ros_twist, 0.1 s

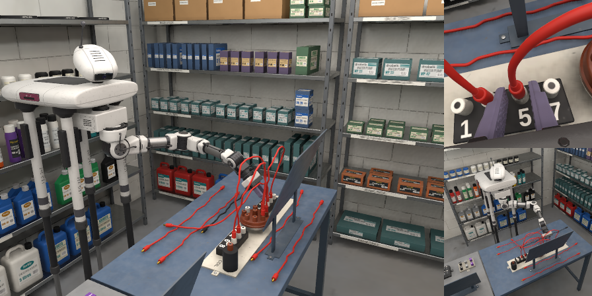R 919 231 81, 71 -1 -71, -1 -100 1, 27. Base. Camera 1472 -1234 835, -45 84 -31, 88 47 -1

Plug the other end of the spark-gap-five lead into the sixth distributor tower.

twist: {linear: {x: -0.135, y: 0.004, z: 0.087}, angular: {x: 0.00, y: 0.00, z: 0.00}}
gripper: {position: 0.027}
cmd_vel: {linear: {x: 0.000, y: 0.000}, angular: {z: 0.00}}
